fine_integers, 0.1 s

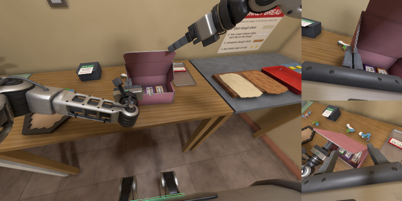R 489 -147 1083, 56 53 -63, 69 -72 1, 79. L 515 55 917, 99 5 -9, 6 -100 3, 2. Base. Head -6 48. Camera 118 -8 1213, 66 -7 -74, -11 -99 0
48934,-14703,108252,-23995,-9779,-11433,7902,51545,5506,91729,-23120,-1004,-21061,187,0,0,0,-1060,8386

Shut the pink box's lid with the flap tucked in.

50759,-13968,109475,-22874,-11590,-10550,7901,51548,5512,91634,-23172,-1037,-21002,0,19,0,0,-1069,8380
